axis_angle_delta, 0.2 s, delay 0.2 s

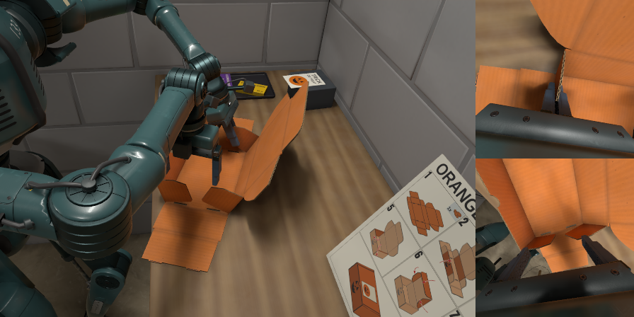R 394 81 107, 0 1 -100, 99 -14 0, 101. L 462 297 38, 40 -7 -92, -13 -99 2, 3. Base. Camera 552 -490 660, -8 75 -65, 99 14 4

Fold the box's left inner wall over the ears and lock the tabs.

right position: 0.1 0.1 -0.1; rotation: -0.64 0.31 0.71 0.2
left position: -1.4 0.2 -2.5; rotation: 0.21 0.97 -0.15 6.4; gripper: 0.0
base: 0.0 0.0 0.0
